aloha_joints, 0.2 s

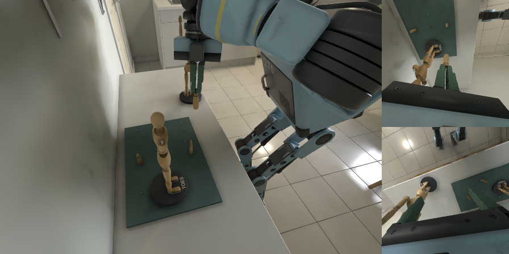R joints 122 28 -60 120 -67 115 -82, 348 -110 371, 0 0 -100, 0 100 0, 110. L joints 145 38 -97 106 -72 104 -38, 458 205 361, 6 20 -98, -97 25 -1, 5. Torso joints 421. Base. Camera 530 634 629, -9 -72 -69, -99 13 0
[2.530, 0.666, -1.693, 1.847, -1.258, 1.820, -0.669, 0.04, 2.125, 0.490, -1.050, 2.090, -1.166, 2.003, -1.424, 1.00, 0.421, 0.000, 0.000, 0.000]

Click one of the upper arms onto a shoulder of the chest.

[2.528, 0.755, -1.672, 1.796, -1.326, 1.863, -0.954, 0.00, 2.126, 0.490, -1.050, 2.090, -1.165, 2.004, -1.423, 1.00, 0.421, 0.000, 0.000, 0.000]
